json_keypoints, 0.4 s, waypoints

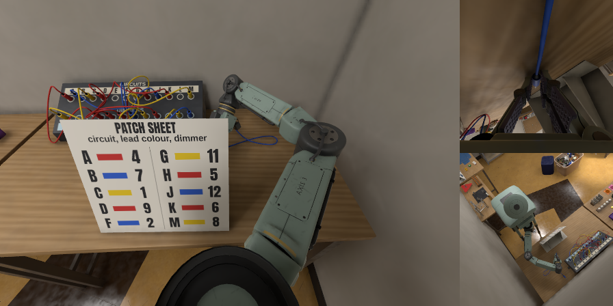R 682 52 844, -62 39 -68, -74 -57 35, 15. Base. Head -2 47. Camera 235 -3 1311, 68 -2 -73, -3 -100 0
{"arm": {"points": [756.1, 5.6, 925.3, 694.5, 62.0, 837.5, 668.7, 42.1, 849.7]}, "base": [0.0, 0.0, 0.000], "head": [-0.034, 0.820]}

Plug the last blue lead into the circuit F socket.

{"arm": {"points": [726.5, -20.0, 1053.2, 698.9, 25.4, 945.1, 682.1, 13.8, 946.4]}, "base": [0.0, 0.1, 0.000]}
